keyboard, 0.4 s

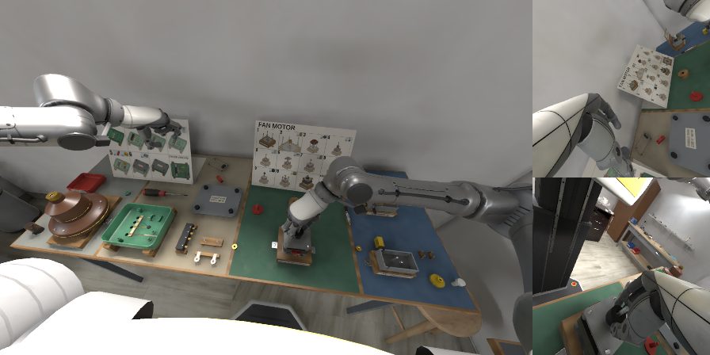R 104 536 246, -3 100 -2, -92 -4 -39, 25, tips 15 31 134, 26 74 135, 7 71 135, -11 46 60. L -315 353 459, -4 96 27, -78 14 -61, 21, tips 16 -25 122, 17 -77 124, 7 -47 80, -11 -44 71. Base. Head 7 49. Camera 682, 0 75 66, 100 0 0

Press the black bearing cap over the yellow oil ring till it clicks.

R> f5 x16 thumb 2 15 -8 index 0 -7 -3 middle -1 -7 -3
